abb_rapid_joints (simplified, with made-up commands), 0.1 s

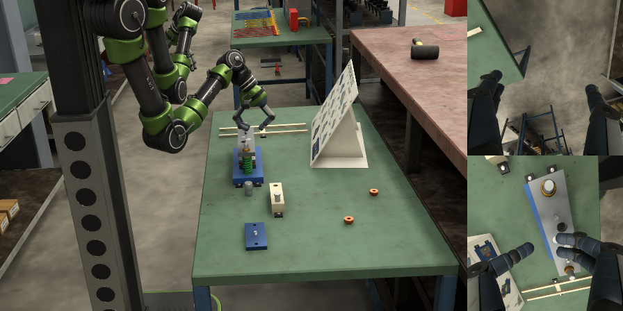R joints -54 12 106 -35 -98 -127, 402 113 148, -3 -2 -100, -98 20 2, 30, tips 0 -24 130, 12 23 131, -12 23 131. L joints 74 8 129 -51 -113 -126, 100 620 254, -6 15 -99, -91 39 12, 126, tips 0 75 145, 12 -74 147, -12 -74 147. Torso joints 714. Base. Camera 405 -1564 822, -4 91 -41, 100 2 -6
T_ROB_R: MoveAbsJ [-53.6,11.7,106.1,-35.5,-98.2,-126.7], v10, fine, tool0;
T_ROB_R: g_MoveTo 30.3;
T_ROB_R: Set_thumb [0.0,-24.5,130.0];
T_ROB_R: Set_index [11.5,22.8,130.9];
T_ROB_R: Set_middle [-11.5,23.1,131.0];
T_ROB_L: MoveAbsJ [73.8,8.2,129.4,-50.5,-112.7,-125.9], v10, fine, tool0;
T_ROB_L: g_MoveTo 126.1;
T_ROB_L: Set_thumb [0.0,75.2,145.4];
T_ROB_L: Set_index [11.5,-74.1,146.5];
T_ROB_L: Set_middle [-11.5,-74.1,146.5];
Set_torso [714.0];
Set_base [0.0,0.0,0.0];

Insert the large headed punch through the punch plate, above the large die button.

T_ROB_R: MoveAbsJ [-45.5,7.8,112.5,-32.4,-95.5,-134.4], v400, fine, tool0;
T_ROB_R: g_MoveTo 31.6;
T_ROB_R: Set_thumb [0.0,-25.3,129.9];
T_ROB_R: Set_index [11.5,23.8,131.0];
T_ROB_R: Set_middle [-11.5,24.0,130.9];
T_ROB_L: MoveAbsJ [73.8,8.2,129.5,-50.5,-112.7,-126.0], v10, fine, tool0;
Set_base [0.1,0.0,0.0];
